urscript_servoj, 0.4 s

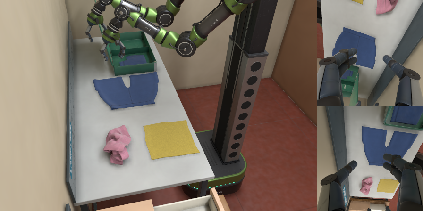R joints 5 32 86 11 -79 165, 702 -261 1163, -1 0 -100, -98 -20 1, 60, tips 0 -39 146, 12 38 146, -12 38 146. L joints -28 32 85 -25 -85 -145, 641 -30 1164, -1 1 -100, 98 21 -1, 59, tips 0 39 145, 12 -38 146, -12 -38 146. Torso joints 823. Base. Camera 732 1313 1953, -19 -74 -65, -97 24 1
servoj([0.0923, 0.5540, 1.4961, 0.1923, -1.3794, 2.8728]) # right
rq_move(134) # right
set_thumb([0.000, -0.039, 0.146]) # right
set_index([0.012, 0.038, 0.146]) # right
set_middle([-0.012, 0.038, 0.146]) # right
servoj([-0.4956, 0.5619, 1.4847, -0.4306, -1.4886, -2.5288]) # left
rq_move(135) # left
set_thumb([0.000, 0.039, 0.145]) # left
set_index([0.012, -0.038, 0.146]) # left
set_middle([-0.012, -0.038, 0.146]) # left
set_torso([0.823])
set_base([0.000, 0.000, 0.0000])

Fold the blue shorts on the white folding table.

servoj([0.0898, 0.5525, 1.5007, 0.1896, -1.3813, 2.8749]) # right
set_thumb([0.000, -0.039, 0.145]) # right
servoj([-0.4939, 0.5587, 1.4914, -0.4288, -1.4902, -2.5307]) # left
set_base([0.009, -0.020, 0.0003])
